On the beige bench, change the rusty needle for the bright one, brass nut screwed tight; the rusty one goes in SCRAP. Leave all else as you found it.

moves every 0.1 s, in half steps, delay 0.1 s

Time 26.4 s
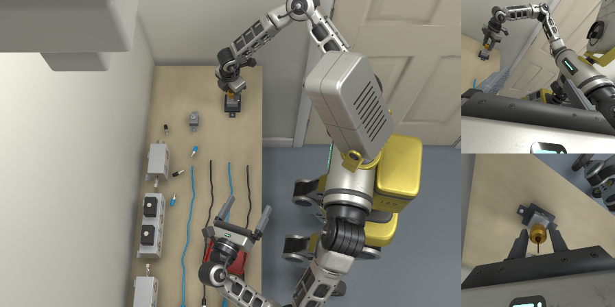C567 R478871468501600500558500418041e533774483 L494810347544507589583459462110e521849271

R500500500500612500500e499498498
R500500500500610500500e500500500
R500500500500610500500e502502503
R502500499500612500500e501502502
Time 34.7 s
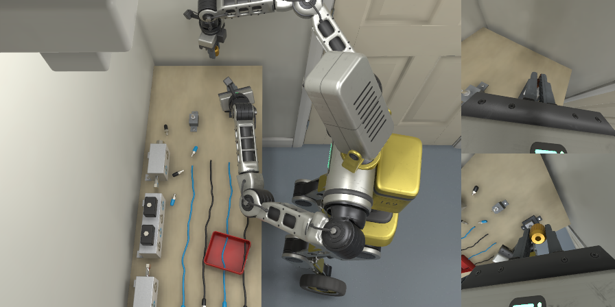C567 R465832486501600500534500594029e536771484 L477859469479557579597500526007e498839355

L499466444497496500500
L497492414493494497500
L497504396495492496500
L499506390495492496500
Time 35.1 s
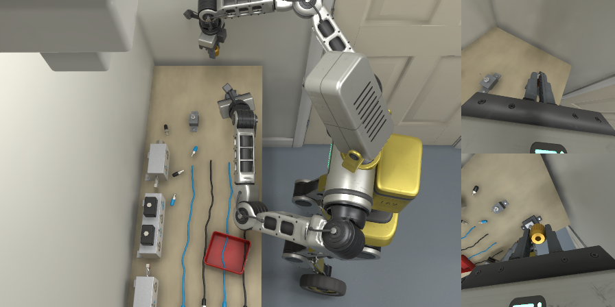C567 R465832486501600500534500594029e536771484 L476853455477560577596500529007e494840346

L499506390493492497500
L499508390492492496500
L499508390492492496500
L499506390493492497500
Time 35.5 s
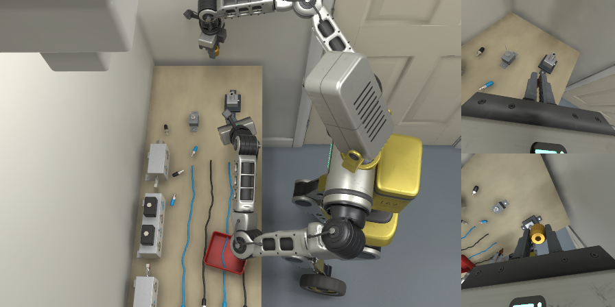C567 R465833486501600500534500594029e536771484 L476854431473563572594499535007e491844326

L498506388493492497500
L498508388492494496500
L499506390494494495500
L499506390495492496500
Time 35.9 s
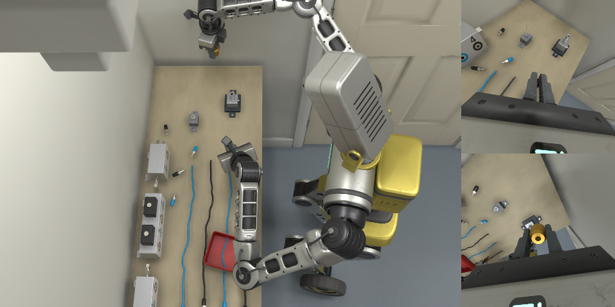C567 R465832486501600500534500594029e536771484 L476855407471567568591499540007e493845305

L498508388493492497500
L498508388492492496500
L499506390492492496500e545456396
L499506390493492497500
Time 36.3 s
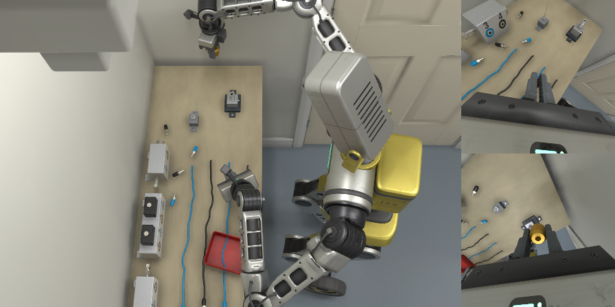C567 R465832486501600500534500594029e536771484 L476856382468571563589499546007e501841283

L499506390493492497500
L499506390493492497500
L499504390493492497500
L499504390495492496500
